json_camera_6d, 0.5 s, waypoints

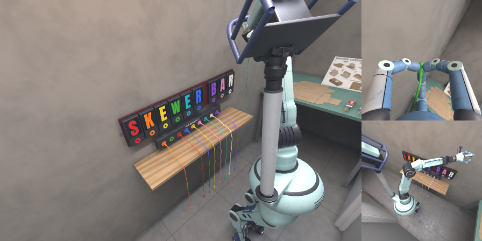R 483 -670 1165, 29 -67 68, 96 18 -23, 7, tips 0 -12 132, 9 5 132, -10 5 131. Base. Camera 1661, -10 -82 -56
{"arm": {"position": [0.483, -0.670, 1.165], "rotation": [-0.030, -0.716, -0.697, 0.956, 0.183, -0.229], "gripper": 0.007, "thumb": [0.000, -0.012, 0.132], "index": [0.009, 0.005, 0.132], "middle": [-0.010, 0.005, 0.131]}, "base": [0.000, 0.000, 0.000]}

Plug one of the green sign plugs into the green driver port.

{"arm": {"position": [0.483, -0.659, 1.148], "rotation": [-0.038, -0.713, -0.700, 0.941, 0.211, -0.266], "gripper": 0.000, "thumb": [0.000, 0.001, 0.122], "index": [-0.007, -0.006, 0.117], "middle": [0.007, -0.007, 0.115]}, "base": [0.000, 0.000, 0.000]}
